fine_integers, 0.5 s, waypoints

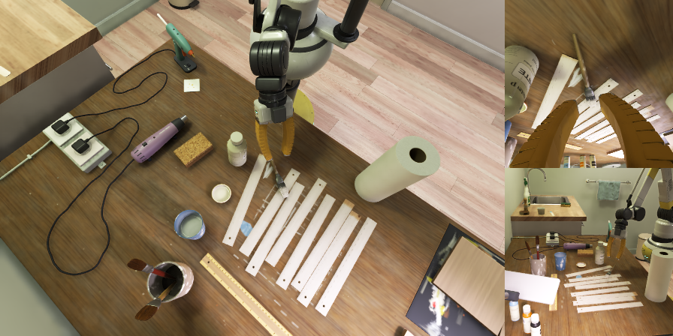R 503 269 82, 29 41 -86, -82 58 0, 34. Camera 800 383 713, -32 -21 -92, -61 79 3
50313,26896,8195,-12231,23557,3310,3401

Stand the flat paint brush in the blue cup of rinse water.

51614,28260,2215,-12210,23286,3485,1822
